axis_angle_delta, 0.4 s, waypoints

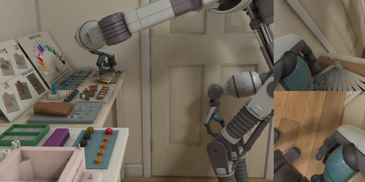R 166 -155 446, -62 -13 -77, 75 17 -63, 37, tips 21 29 153, 30 87 155, 6 87 154. L 746 171 817, 1 -8 -100, 18 98 -8, 0, tips 24 -43 133, 27 -72 136, 9 -54 86. Base. Camera -383 1488 1204, 55 -79 -28, -82 -57 -2

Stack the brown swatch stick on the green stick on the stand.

right position: 0.0 0.0 0.0; gripper: 3.7; thumb: 0.0 0.0 0.0; index: 0.0 0.0 -0.1; middle: 0.0 0.0 0.0
left position: 0.1 0.3 3.6; thumb: 0.0 0.1 0.0; index: -0.1 -0.1 0.0; middle: 0.0 0.0 0.4
base: 0.0 -0.1 0.0
